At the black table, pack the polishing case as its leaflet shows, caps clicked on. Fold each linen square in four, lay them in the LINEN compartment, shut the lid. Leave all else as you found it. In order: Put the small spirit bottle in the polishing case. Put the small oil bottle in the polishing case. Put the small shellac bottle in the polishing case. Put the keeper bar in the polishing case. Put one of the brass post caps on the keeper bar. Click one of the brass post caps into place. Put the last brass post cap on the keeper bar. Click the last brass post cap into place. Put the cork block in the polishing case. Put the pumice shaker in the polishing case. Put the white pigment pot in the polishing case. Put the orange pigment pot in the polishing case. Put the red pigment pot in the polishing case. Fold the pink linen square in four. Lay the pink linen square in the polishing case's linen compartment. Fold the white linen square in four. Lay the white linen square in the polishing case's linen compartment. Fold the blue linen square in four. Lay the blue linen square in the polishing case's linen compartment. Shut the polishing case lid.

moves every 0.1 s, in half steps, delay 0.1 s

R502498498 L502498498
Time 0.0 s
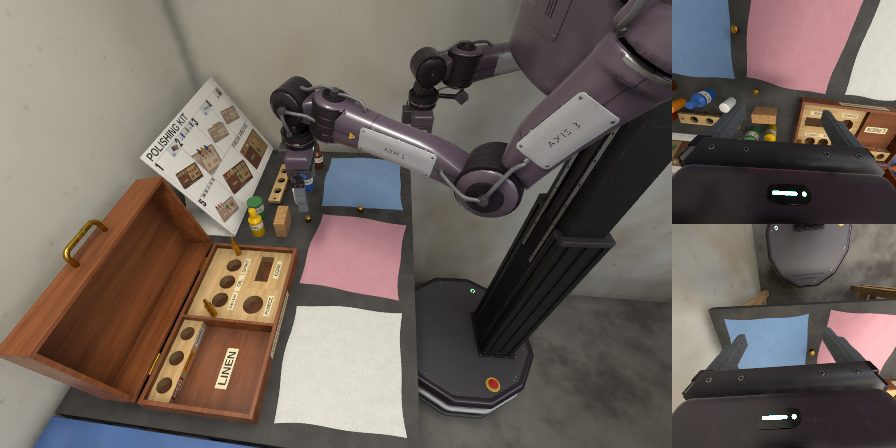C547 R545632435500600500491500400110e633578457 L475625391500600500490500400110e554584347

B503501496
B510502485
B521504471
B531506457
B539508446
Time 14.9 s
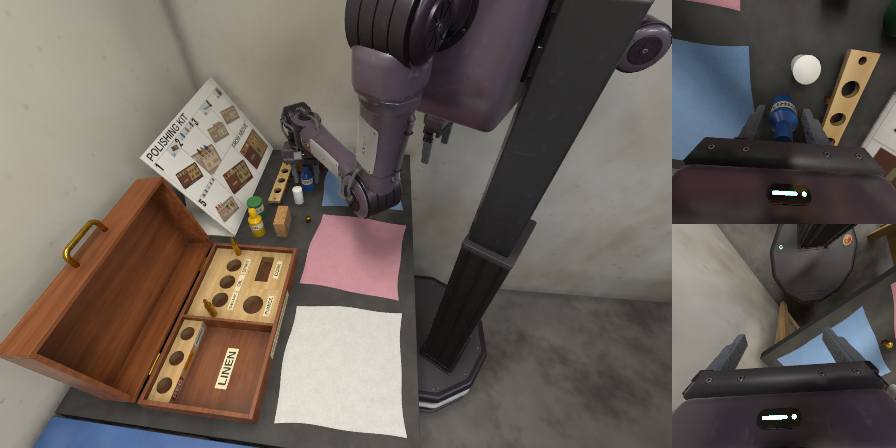C547 R564647453500600500437500423110e649569432 L467665448500600500400500509038e510605368

L500498498500500500490
L500498500500500500490
L502500500500500500490
L502500498
hold
hold
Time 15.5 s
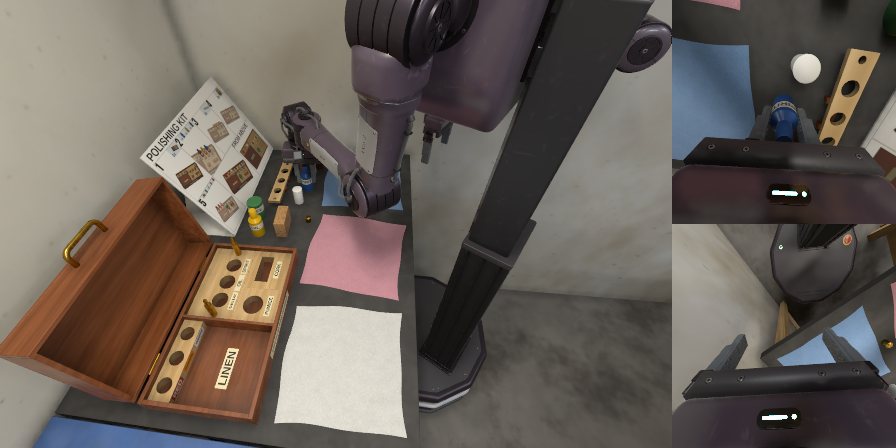C547 R564647453500600500437500423110e649569432 L467665448500600500400500509034e510605368

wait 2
L500480496
L500460494
L498442492
L494432484
L487438468
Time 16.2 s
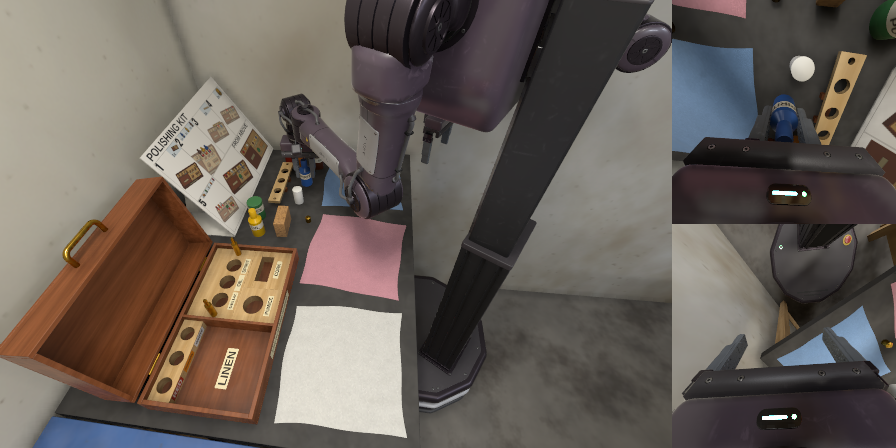C547 R564647453500600500437500423110e649569432 L467657447500600500400500509034e511605368

L483456452e508504476
L477472434
L471482423
L469488419
L471490419
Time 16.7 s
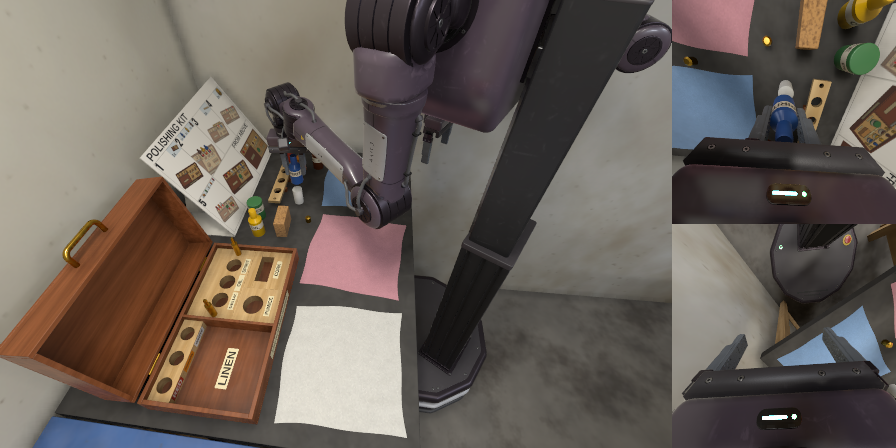C547 R564647453500600500437500423110e649569432 L460646431500600500400500509034e516606360

L471490421
L469490421
L469490419
L471490419
L471492421
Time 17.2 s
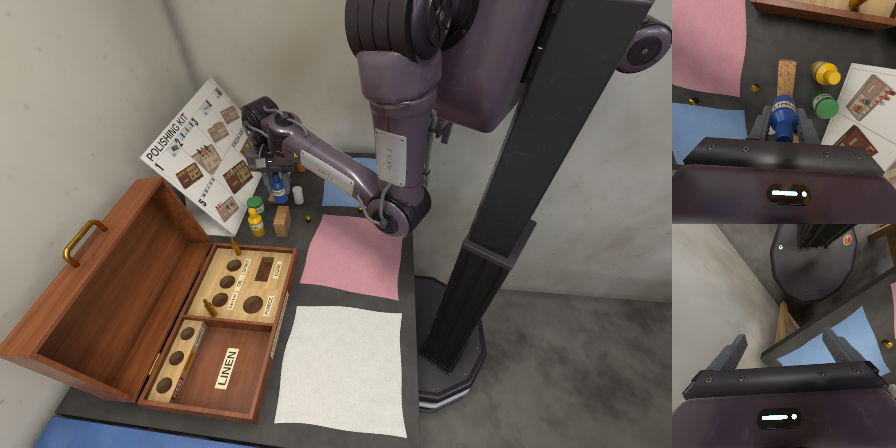C547 R564647453500600500437500423110e649569432 L452644411500600500400500509034e522605356

L471492421
L467494421
L465498421
L463500423
L461502425
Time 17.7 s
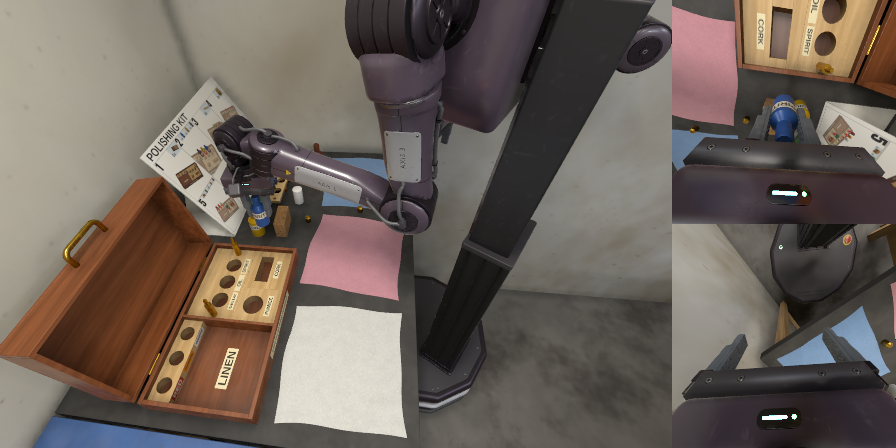C547 R564647453500600500437500423110e649569432 L442642387500600500400500509034e525605359

L457508425
L455512431500500502500
L457518449
L461522469
L470520485
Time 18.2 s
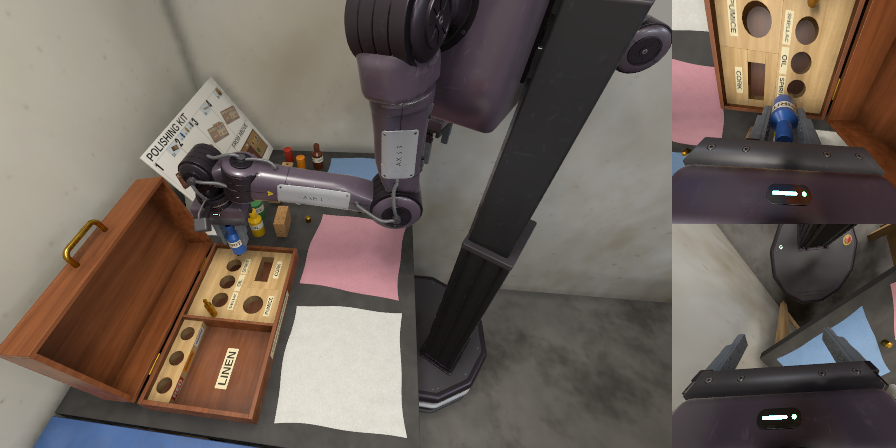C547 R564647453500600500437500423110e649569432 L431645371500600501400500509034e520606362

L478516492
L490508496
hold
hold
hold
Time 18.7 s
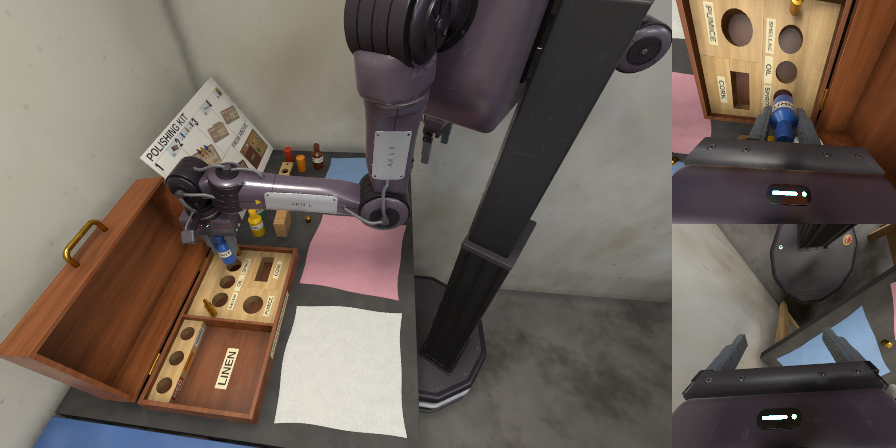C547 R564647453500600500437500423110e649569432 L426649368500600500400500510034e515606362

hold
hold
L502498500
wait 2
L504506500
L504514500
L504522500
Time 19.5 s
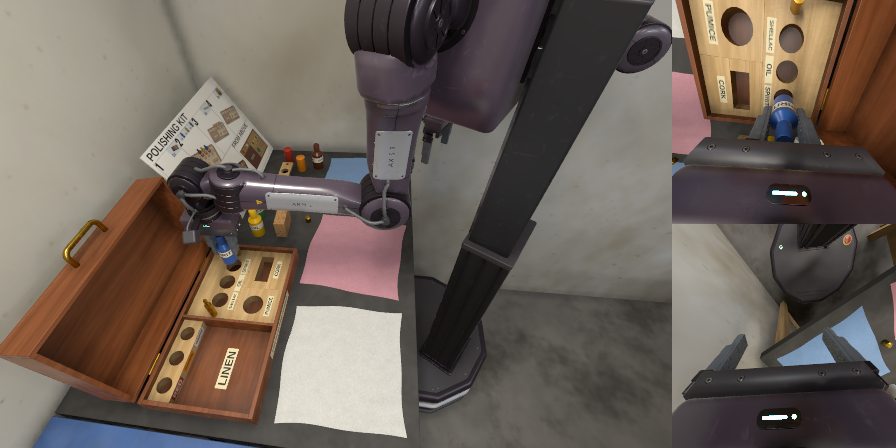C547 R564647453500600500437500423110e649569432 L426651369500600500400500509034e516606361

L504526500
L502522500
L502514500
hold
hold
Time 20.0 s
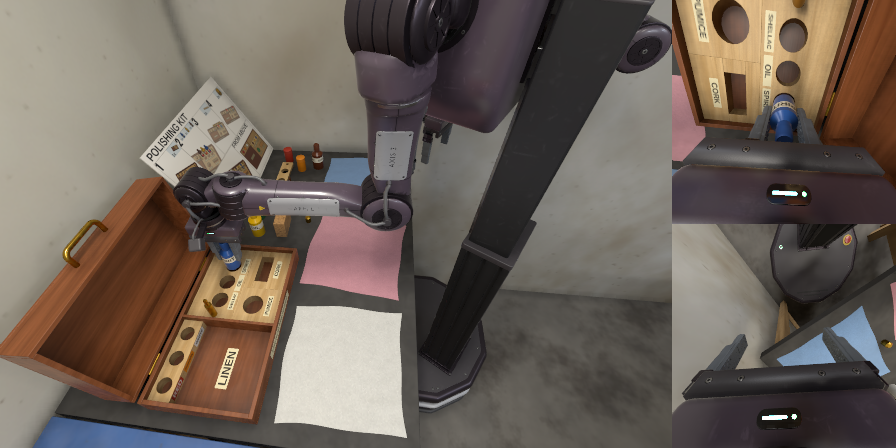C547 R564647453500600500437500423110e649569432 L426656369500600500400500509034e516606361

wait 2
L502500498
L500504498
L502506498
L502508500
L502510500
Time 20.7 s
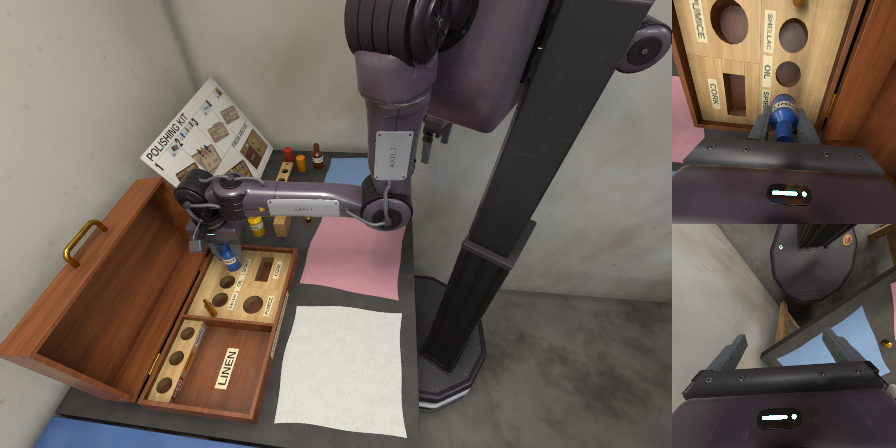C547 R564647453500600500437500423110e649569432 L426657369500600500400500509034e516606361

L502508500
L502508498
L502508498
L502508498
L502508500
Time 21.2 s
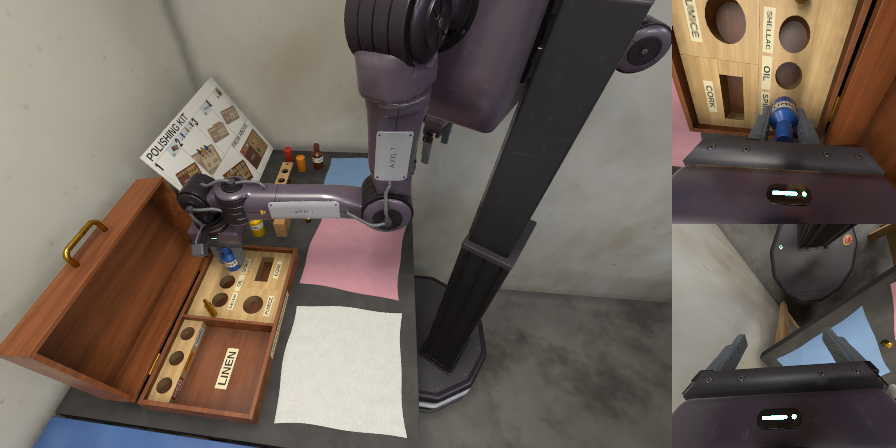C547 R564647453500600500437500423110e649569432 L426660369500600500400500509034e516606360

L502510500
L502510500
L502508500
L500504500
L500502498
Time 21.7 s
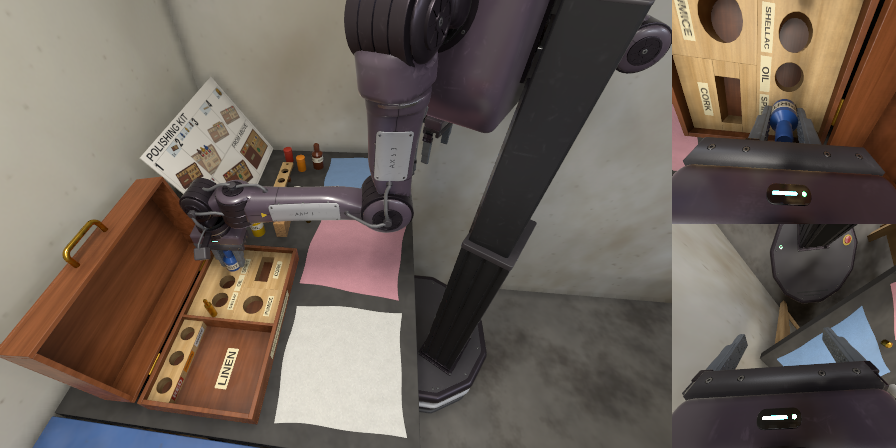C547 R564647453500600500437500423110e649569432 L426663369500600500400500510034e516606360

hold
hold
L500498500
hold
hold
hold
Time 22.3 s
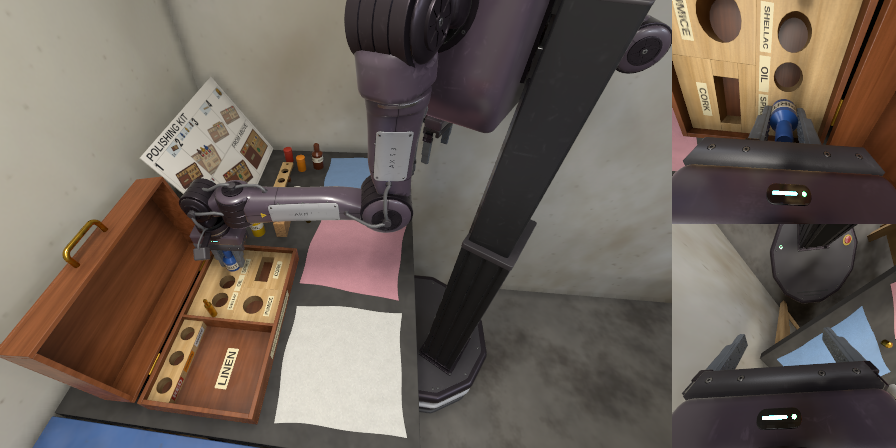C547 R564647453500600500437500423110e649569432 L426663369500600500400500509034e516606360

L504500498500500500520
hold
hold
L502500500
hold
hold
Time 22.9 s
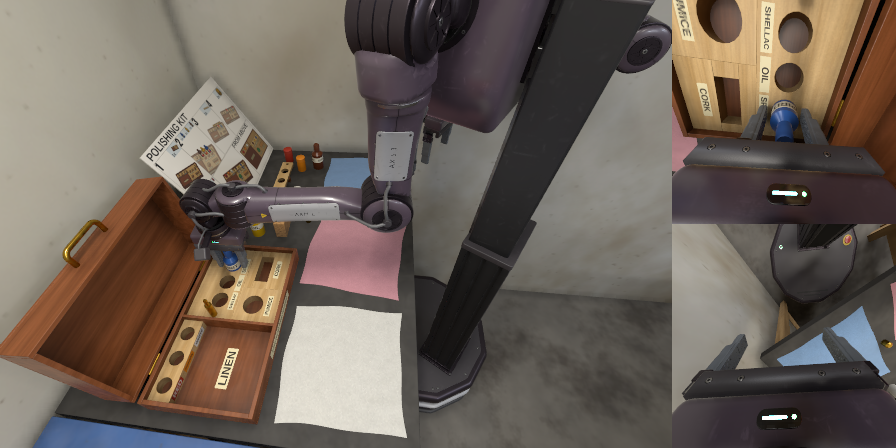C547 R564647453500600500437500423110e649569432 L426663369500600500400500509054e516606360

hold
hold
L502480498
L502460498
L502438500
L504426504
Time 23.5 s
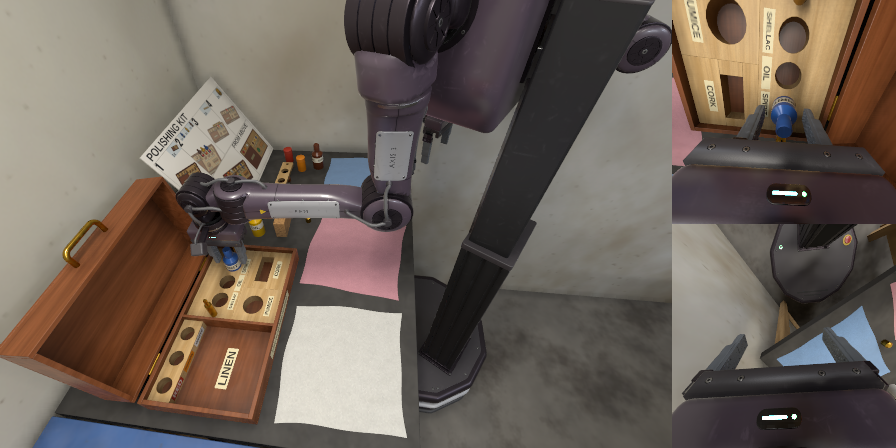C547 R564647453500600500437500423110e649569432 L426655369500600500400500509054e516606361

L508434518
L511456538
L515480560
L519498574
L523506582
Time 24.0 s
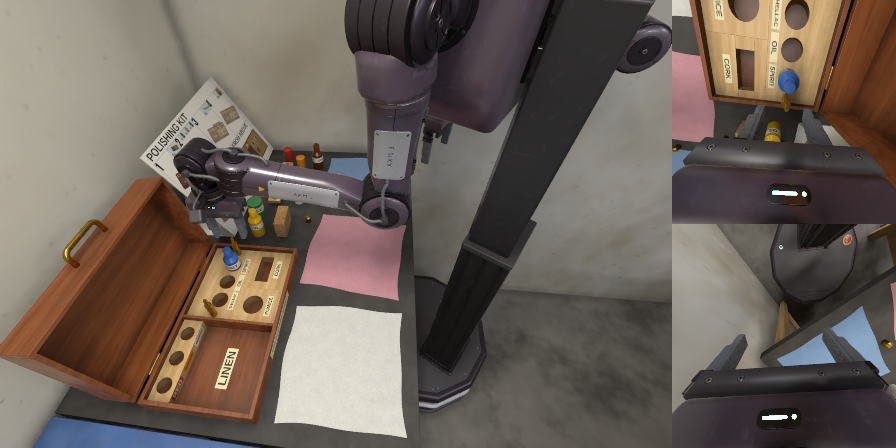C547 R564647453500600500437500423110e649569432 L429645379500600500400500509054e516606362

L523506582
L521504574
L517502564500500500500
L513502548
L511502530
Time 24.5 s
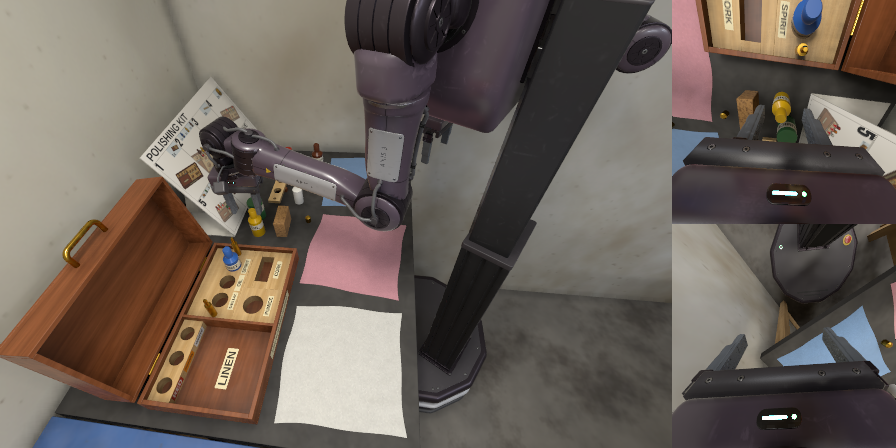C547 R564647453500600500437500423110e649569432 L434647400500600499400500509054e514606361

L506500514
L502498504
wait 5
L500500498
hold
hold
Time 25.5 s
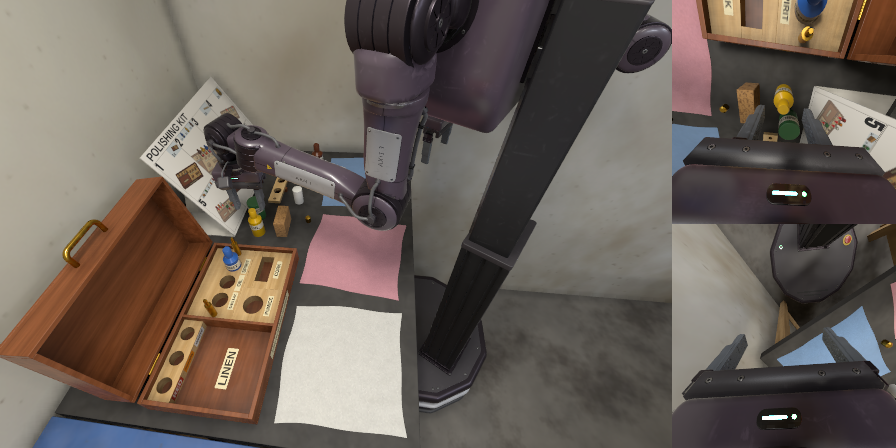C547 R564647453500600500437500423110e649569432 L435647402500600500400500509054e514606361

L502498498
hold
L502506498
L502518498
L502532498
L502544498
L502552498
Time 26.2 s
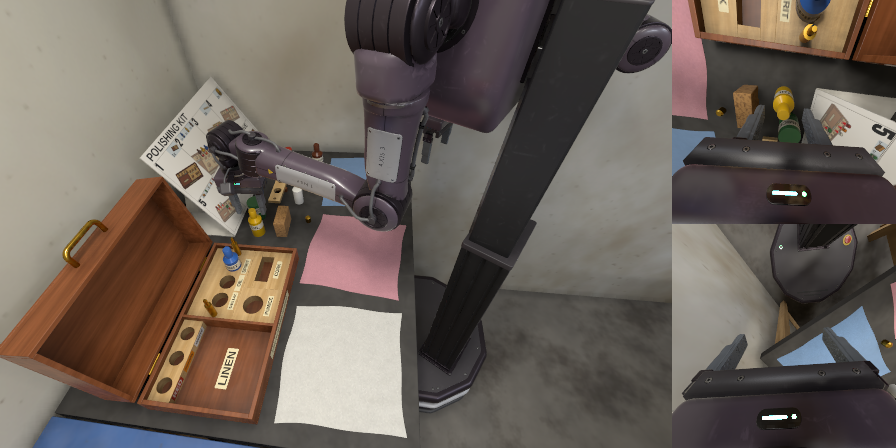C547 R564647453500600500437500423110e649569432 L435652402500600500400500509054e514606361

L502556500
L502546500
L502530498
L502516498
hold
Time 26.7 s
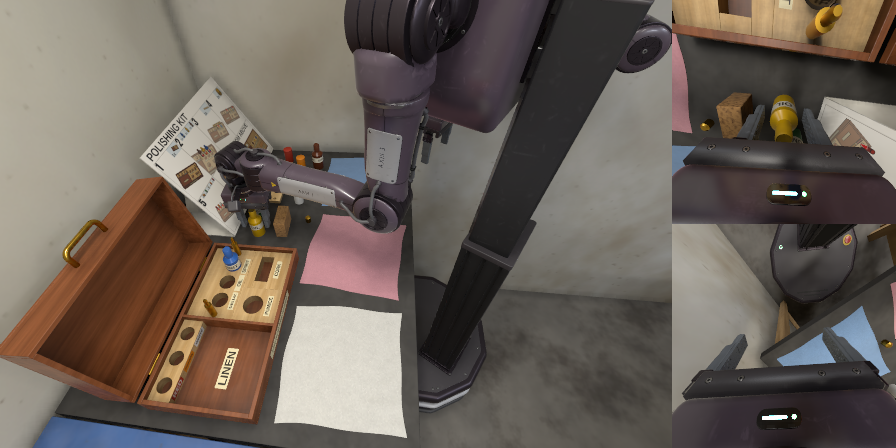C547 R564647453500600500437500423110e649569432 L435665402500600500400500509054e515606360

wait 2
L502498500500500500460
L502500500500500500460
L500500498502500500460
L500498498
L502498500500500500460
